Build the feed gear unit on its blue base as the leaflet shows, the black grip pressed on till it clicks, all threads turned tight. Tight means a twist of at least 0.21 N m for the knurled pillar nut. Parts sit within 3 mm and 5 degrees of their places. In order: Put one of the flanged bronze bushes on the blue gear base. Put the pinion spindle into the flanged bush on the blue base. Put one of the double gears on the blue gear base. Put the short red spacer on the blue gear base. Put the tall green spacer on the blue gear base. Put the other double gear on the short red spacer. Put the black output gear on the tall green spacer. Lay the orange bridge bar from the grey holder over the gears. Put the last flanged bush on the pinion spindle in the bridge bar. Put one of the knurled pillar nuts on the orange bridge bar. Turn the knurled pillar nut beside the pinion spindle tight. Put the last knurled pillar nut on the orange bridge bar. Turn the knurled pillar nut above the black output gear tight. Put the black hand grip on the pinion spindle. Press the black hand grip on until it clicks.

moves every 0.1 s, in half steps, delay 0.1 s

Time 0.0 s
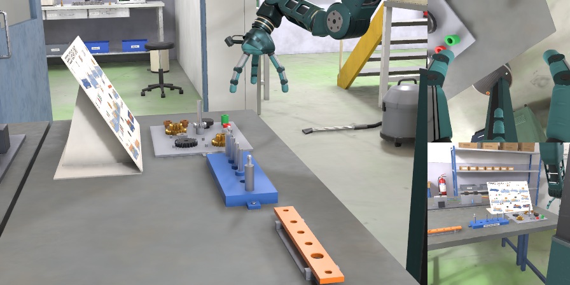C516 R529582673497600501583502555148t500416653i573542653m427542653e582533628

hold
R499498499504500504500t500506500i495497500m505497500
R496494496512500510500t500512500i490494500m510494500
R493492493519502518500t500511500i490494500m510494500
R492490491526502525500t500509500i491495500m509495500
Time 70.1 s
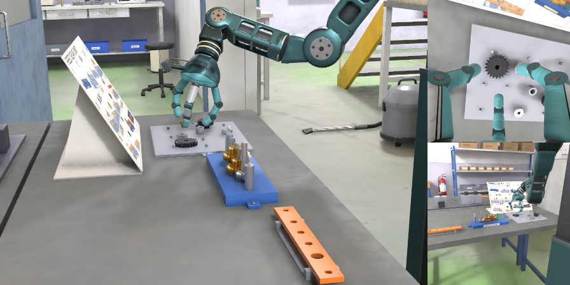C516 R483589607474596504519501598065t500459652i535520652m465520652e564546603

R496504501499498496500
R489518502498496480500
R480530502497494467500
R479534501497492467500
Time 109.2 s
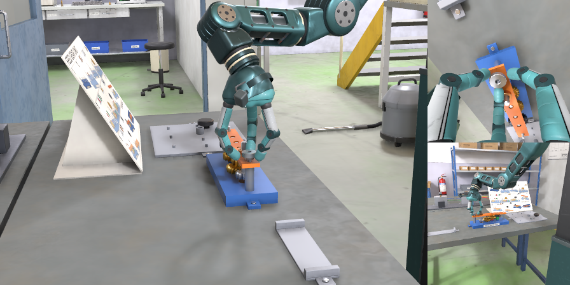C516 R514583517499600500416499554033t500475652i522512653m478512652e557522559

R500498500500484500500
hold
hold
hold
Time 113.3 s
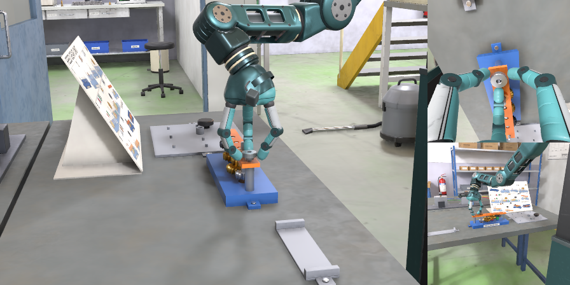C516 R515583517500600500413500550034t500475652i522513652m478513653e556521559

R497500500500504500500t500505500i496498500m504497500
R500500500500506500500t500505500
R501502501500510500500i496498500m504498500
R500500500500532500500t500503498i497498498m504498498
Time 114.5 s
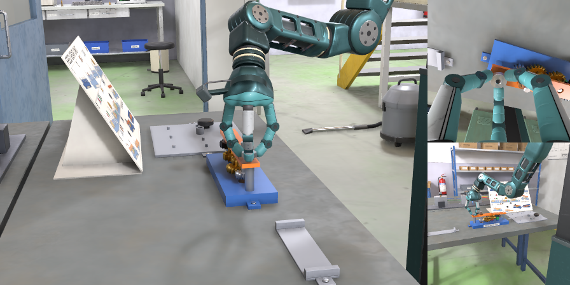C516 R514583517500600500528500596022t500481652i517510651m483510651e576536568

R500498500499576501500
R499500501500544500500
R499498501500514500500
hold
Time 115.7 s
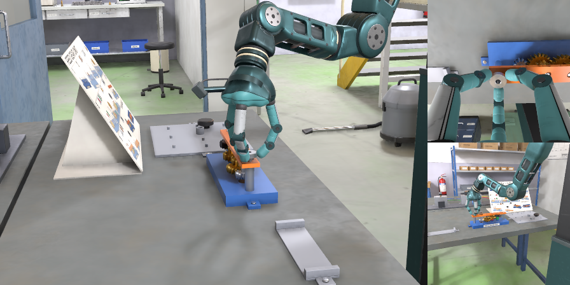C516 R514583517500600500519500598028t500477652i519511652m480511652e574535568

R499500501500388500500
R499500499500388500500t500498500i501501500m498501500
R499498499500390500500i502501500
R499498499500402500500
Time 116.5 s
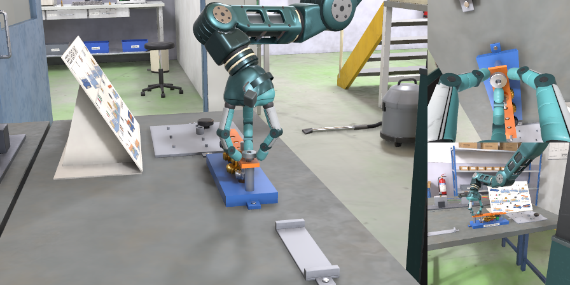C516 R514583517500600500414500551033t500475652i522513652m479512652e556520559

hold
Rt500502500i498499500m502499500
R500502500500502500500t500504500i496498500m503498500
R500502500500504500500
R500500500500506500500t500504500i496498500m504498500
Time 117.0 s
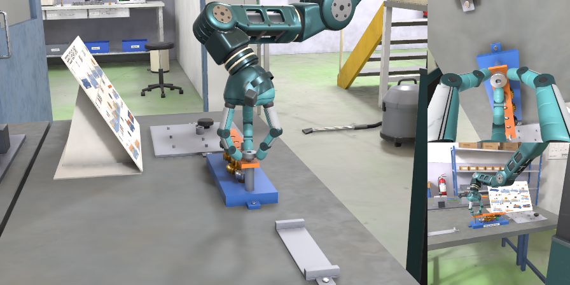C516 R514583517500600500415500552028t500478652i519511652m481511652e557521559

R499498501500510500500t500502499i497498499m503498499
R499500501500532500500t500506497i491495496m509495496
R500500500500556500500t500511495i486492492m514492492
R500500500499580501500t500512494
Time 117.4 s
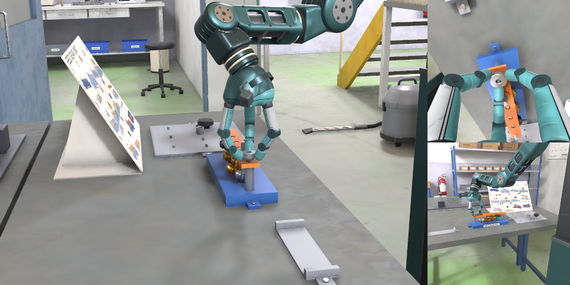C516 R514583517500600500425500566023t500479652i517510652m483510652e560524561

R500500500499598501500t500512495
R500498500500604500500
R500498500500604500500
R500498500499606501500
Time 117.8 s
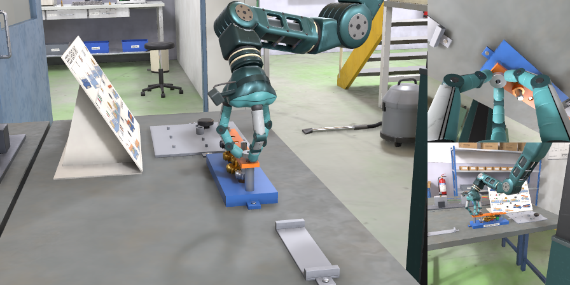C516 R514584517500600501488499599022t500480652i516509651m484509651e571534567

R500498500499604501500
R500498500499592501500
R500498500499572501500
R499498499499542501500
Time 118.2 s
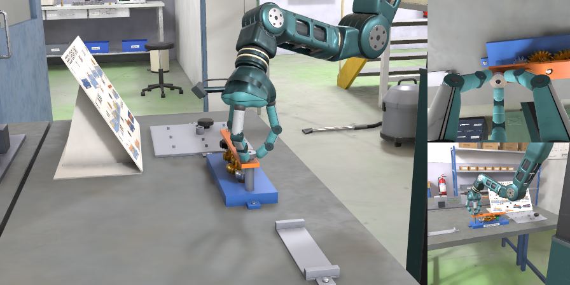C516 R514584517500600500557500582022t500480652i516509651m484510651e579538568

hold
R497498500500502500500
hold
Rt500508496i491494495m509494495
R499498499500498500500t500503499i497498499m503498499
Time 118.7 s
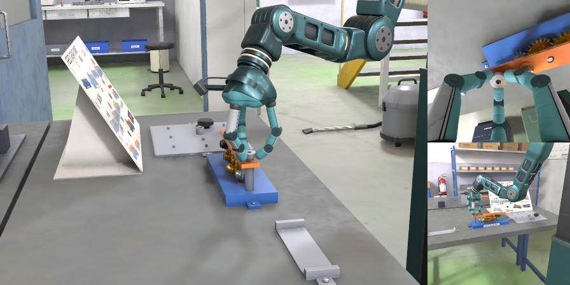C516 R514584517499600500567501574022t500480652i516509651m483510651e580538568

R500498500501492499500t500499500i501500500m499500500
R500498500501474499500t500499500
R499500501500452500500t500498500i501501500m499501500
R499500501500426500500m499501500
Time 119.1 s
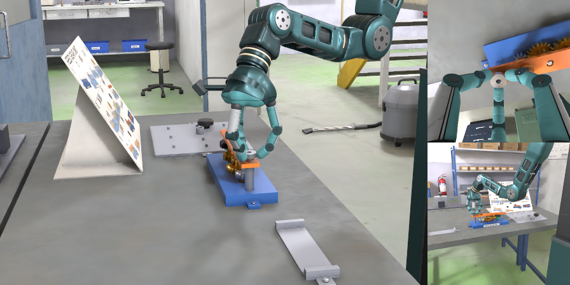C516 R514583517499600500552501586026t500478652i518510652m481511652e578537568

R500502500501402499500i501501500
R500500500501390499500m500500499
R500500500500390500500t500499500i502501500m499501500
R499500499500390500500
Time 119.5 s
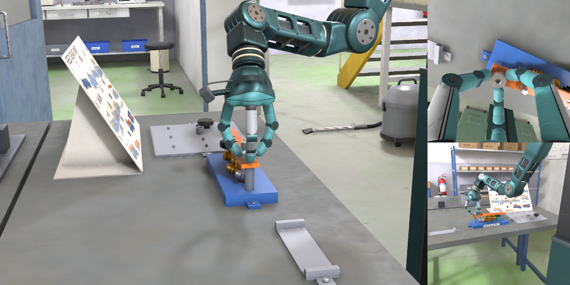C516 R514584517499600500466499594029t500477652i520511652m480511651e568532566

R497500500500392500500t500498501i502501501m498501501
R500498500499406499500
R500498500501422499500t500499500
R501500499501456499500i501501500m499501500
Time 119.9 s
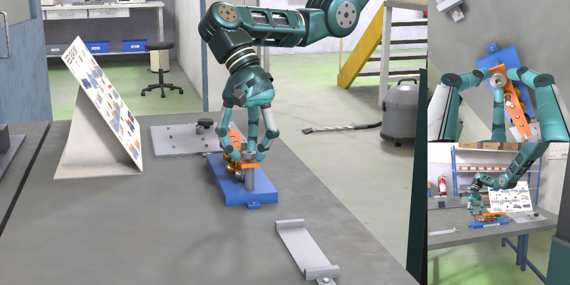C516 R514583517499600500418500558032t500475653i521512653m479512652e558522560

R500500500500486500500
hold
hold
R500500500
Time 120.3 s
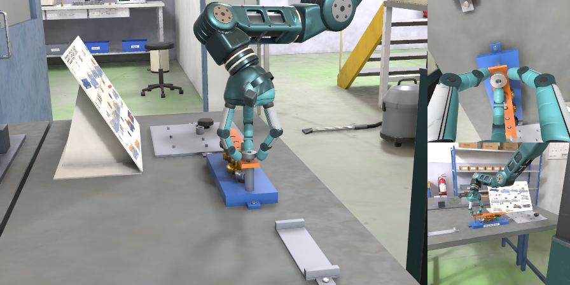C516 R514583517499600500415500552034t500475652i522513652m478512652e557521559

hold
Rt500502500i498499500m501499500
R500500500500502500500t500504500i496498500m504498500
Rt500504500i496498500
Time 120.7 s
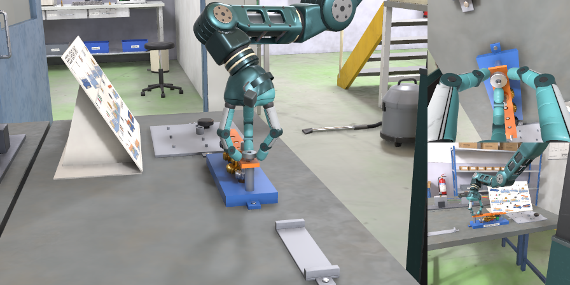C516 R514583517499600500415500553030t500477652i520512652m479512652e557521559

R500500500500504500500t500504500i496498500m504498500
R500500500500510500500t500502499i497498499m502499499
R499500501500528500500t500506497i492495496m507496496
R499500501500552500500t500510495i487492493m513492493
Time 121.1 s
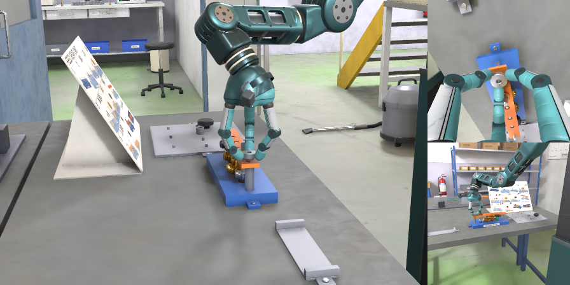C516 R514583517499600500421500562024t500479652i517510652m482510652e558523560

R500500500500578500500t500512495i486492492m515492492
R500500500499594501500
R501498501499602501500
R501498501499604501500
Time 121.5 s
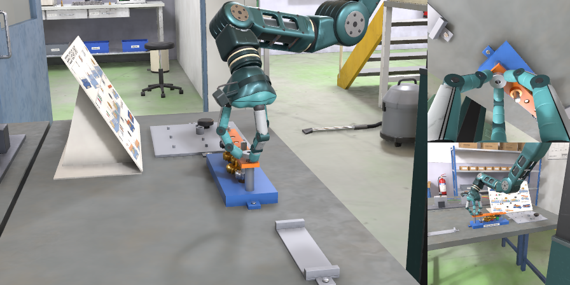C516 R514584517499600500477499597022t500480652i516509651m483510651e568532566

R500500500500604500500
R500498500500604500500
R500498500499592501500
R499498499499574501500
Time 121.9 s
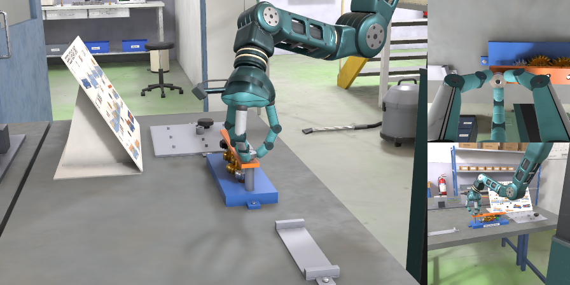C516 R514584517500600500550500587022t500480652i516509651m483510651e578537568

R499498499499544501500
hold
R499498499500502500500
hold
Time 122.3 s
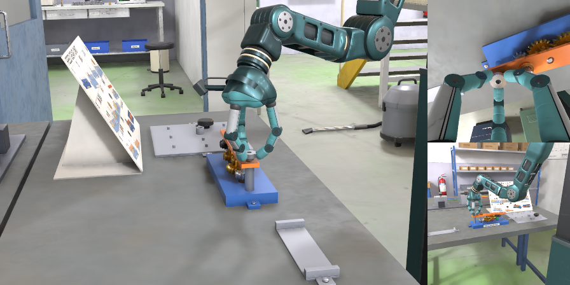C516 R514584517499600500566501575022t500480652i516509651m483510651e580538568

Rt500509496i490494495m511493494
Rt500503498i496498498m504497498
R499498499500494500500t500499500i501500500m499500500
R500498500500476500500t500499500
R500500500500456500500t500498500i501501500m499501500
R500502500501430499500t500498500i501501500m499501500
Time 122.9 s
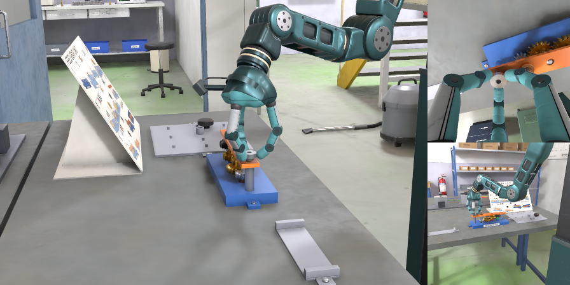C516 R514583517499600500552501586026t500478652i518510652m481511652e578537568

R501502501501406499500
R499500501501394499500
R497500500500390500500t500499500i501501500
R499500499500390500500
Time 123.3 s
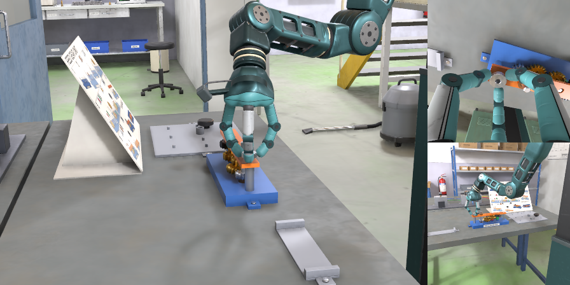C516 R514583517499600501489499599028t500477652i519511652m480511652e568532566

R500500500500394500500
R500498500500406500500t500499500i502501500m499501500
R500498500501422499500
R501498499501452499500t500499501i502501501m498501501
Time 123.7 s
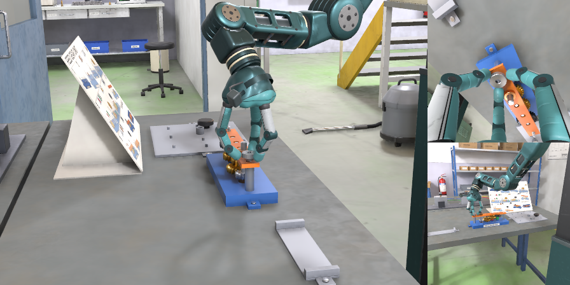C516 R514583517499600500424499565031t500476652i520512652m480512652e558522560

hold
hold
R499500501
hold
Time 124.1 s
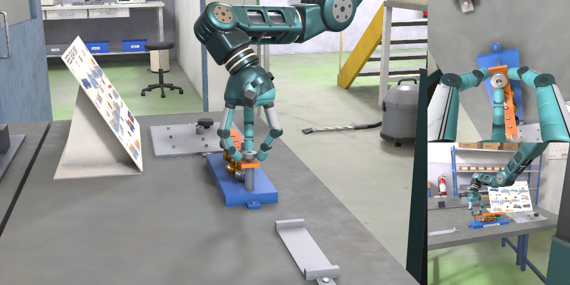C516 R514583517500600500415500553034t500475653i522513653m478513653e557521559

Rt500503500i498499500m502499500
R500500500500502500500t500506500i495497500m505497500
R500500500500504500500
R500500500500504500500t500503499i497498499m503498499
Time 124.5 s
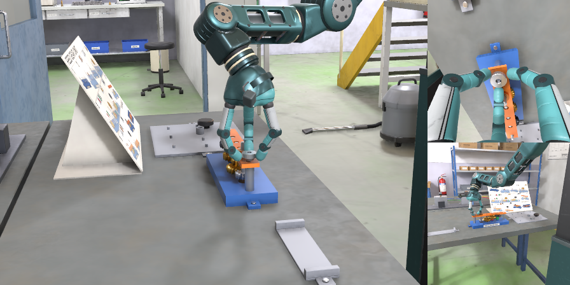C516 R514583517500600500416500554027t500479653i519511653m481511653e557521559

R500500500500508500500t500506497i493496496m507496496
R499500501500528500500t500510495i487493493m512493493
R499500501499552501500t500512494i485491491m514492492
R499500501499576501500
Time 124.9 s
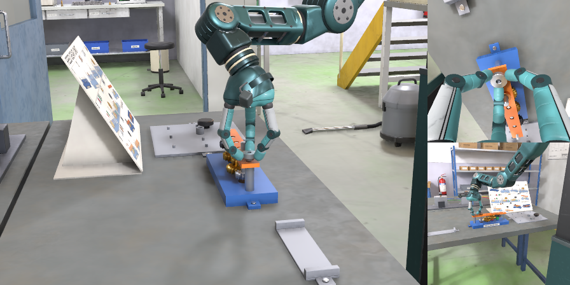C516 R514584517500600500425500567022t500480652i517510652m483510651e560525562

R499498501499594501500i486492493
R499498501500602500500
R500498500500602500500
R500498500499602501500
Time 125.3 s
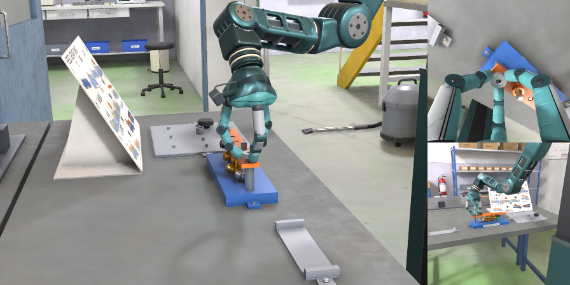C516 R514584517500600501486499599022t500481652i517510651m484509651e571533567

R499498501499602501500
R500498500499590501500
R500498500499574501500
R497498500499544501500
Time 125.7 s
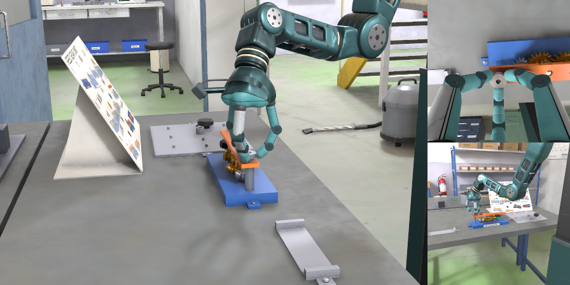C516 R514584517500600500555500584022t500481652i517510652m484510651e579537568

hold
R499498501500502500500
hold
Rt500509496i489493494m511493495
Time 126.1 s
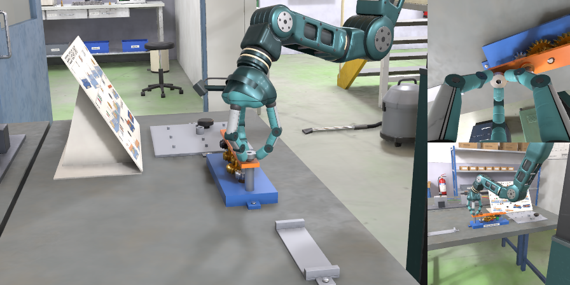C516 R514584517499600499565501576022t500481652i517510652m483510651e579538568

R499498501500498500500t500503499i496497498m504497498
R499498501500494500500t500499500i501500500m499500500
R499498501501478499500t500499500
R500500500501456499500t500498500i501501500m499501500
R501502501501430499500t500498500i502501500m499501500
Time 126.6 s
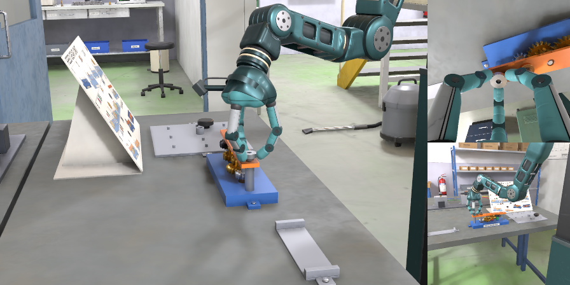C516 R514583517500600500551500586026t500479652i518511652m481511652e578537568

R501502501500406500500m499501499
R500500500500396500500
R499500501500394500500
R497500500500392500500t500499500i501501500
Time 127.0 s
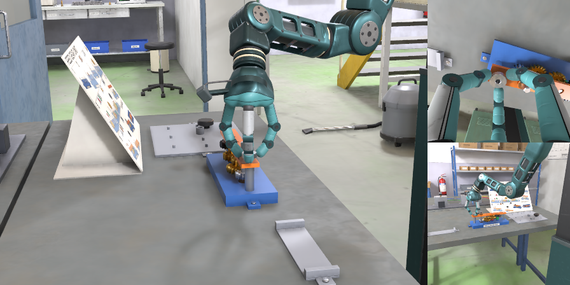C516 R514584517499600500489499599029t500477652i520511652m480512651e569532566

R499500499500394500500m500500501
R500498497500406500500t500499500
R500498500501422499500m499500501
R500498500501454499500t500499500i501501500
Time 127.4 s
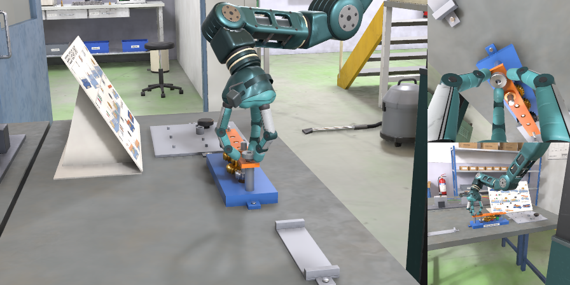C516 R514584517499600500424499565031t500476652i521512652m480512652e558523560

R500498500500484500500t500499500m499501500
hold
hold
R500500500500502500500t500502500i499499500m501499500
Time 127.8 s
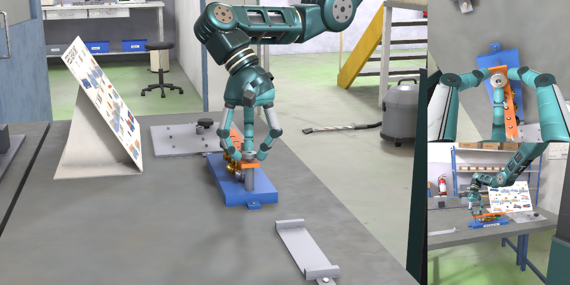C516 R514583517499600500416500554033t500475652i522513652m479512652e557521559

R500502500500504500500t500504500i497498500m504498500
R500502500500506500500t500504500
R500500500500510500500t500504500i497498500m504498500
R500500500500530500500t500501500i499500500m501500500
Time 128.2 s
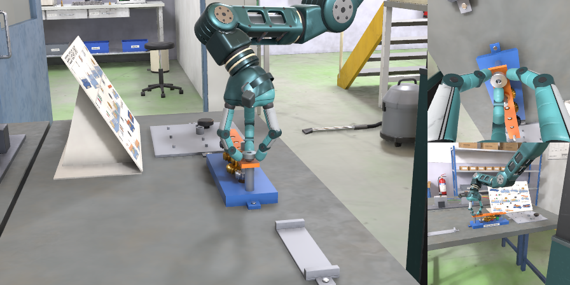C516 R514584517500600500418500557027t500478652i519511652m482511652e558522560

R499500501500554500500t500504498i496498498m505497498
R499500501500578500500t500506497i492496496m508495496
R500500500499594501500t500505498i495497498m506496497
R500498500499598501500t500506497i494497497m507496496
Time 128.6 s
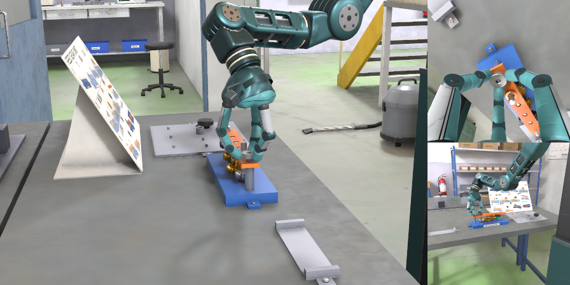C516 R514584517500600501453499588023t500479652i517510651m483510652e566530565

R500498500499600501500t500508497i493496497m509495496
R499500499500600500500t500509496i491495496m510494495
R499500499500600500500t500510496i490494495m512493494
R500498500499588501500t500511495i489493494m513492493
